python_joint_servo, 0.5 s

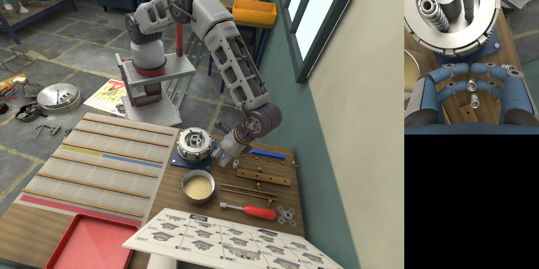R joints -11 56 68 -8 76 -110, 906 82 39, -31 -20 -93, -56 83 1, 2, tips 18 -11 128, 18 7 127, -18 15 130, -18 -15 130. Torso joints 391. Camera 1223 -175 626, -56 31 -77, 43 90 5
arm.servo_j([-0.188, 0.980, 1.195, -0.143, 1.318, -1.917])
arm.gripper.move(0.002)
arm.move_thumb(0.018, -0.011, 0.128)
arm.move_index(0.018, 0.007, 0.127)
arm.move_middle(-0.018, 0.015, 0.130)
arm.move_ring(-0.018, -0.015, 0.130)
torso.move(0.391)

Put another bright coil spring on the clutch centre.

arm.servo_j([-0.187, 0.963, 1.195, -0.142, 1.337, -1.919])
arm.move_thumb(0.018, -0.012, 0.128)
arm.move_middle(-0.018, 0.007, 0.126)
arm.move_ring(-0.018, -0.007, 0.126)
